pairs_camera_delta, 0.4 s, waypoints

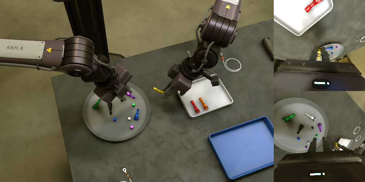R -37 9 839, 35 32 88, 64 -77 3, 20. L 98 7 862, -47 53 70, -27 67 -69, 15. Base. Camera 824, 1 -48 -88

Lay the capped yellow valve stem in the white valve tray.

R: position x=+20 y=+17 z=+22 rotation rx=-13.6 ry=-29.3 rz=-18.5 | L: position x=+114 y=+15 z=+4 rotation rx=-4.0 ry=+39.4 rz=+23.1 grip=-15 | base forward=+0 left=+0 turn_left=+0.0
